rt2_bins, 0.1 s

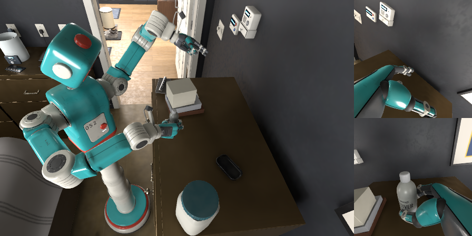R 344 152 193, -40 77 -49, 89 46 -1, 24, tips 10 15 82, 16 48 83, 4 49 83, -6 28 37, -14 28 33. L 312 320 369, 95 -9 -31, 4 -91 40, 63, tips 10 8 81, 16 -69 82, 4 -70 83, -7 -26 44, -15 -25 40. Camera 601 -183 691, -39 53 -75, 78 63 5

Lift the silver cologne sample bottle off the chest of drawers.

0 128 128 128 128 128 128 217 128 128 128 128 128 128 128 128 128 128 128 128 128 128 128 128 128 128 128 128 128 0 128 128 128 128 128 128 128 128 128 128 128 128 128 128 128
